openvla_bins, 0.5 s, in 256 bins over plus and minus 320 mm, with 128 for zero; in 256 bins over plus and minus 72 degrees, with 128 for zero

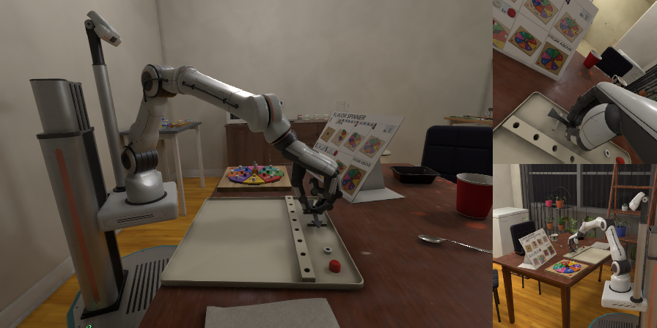R 186 114 651, 4 96 27, 100 -2 -9, 14, tips 22 48 177, 33 83 178, 9 84 178, -14 57 88, -30 56 80. Base. Camera 336, -4 -96 -26

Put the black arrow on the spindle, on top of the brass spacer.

114 103 155 129 134 130 0 128 130 127 128 127 128 128 127 127 128 129 126 128 129 126 128 128 128
